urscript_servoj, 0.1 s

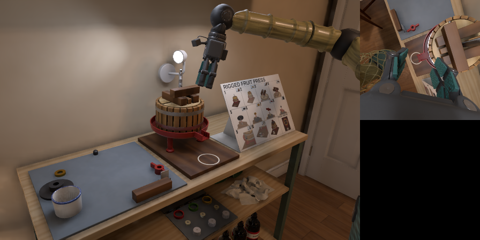R joints 118 56 79 103 116 83 8, 726 -247 1049, 7 29 -95, 63 -75 -18, 66. Torso joints 498. Camera 227 542 1274, 56 -74 -37, -79 -62 3
servoj([2.0512, 0.9763, 1.3803, 1.7890, 2.0257, 1.4547, 0.1385])
rq_move(106)
set_torso([0.498])

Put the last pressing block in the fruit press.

servoj([2.0926, 0.9004, 1.3195, 1.8182, 2.0066, 1.4841, 0.4527])
rq_move(96)
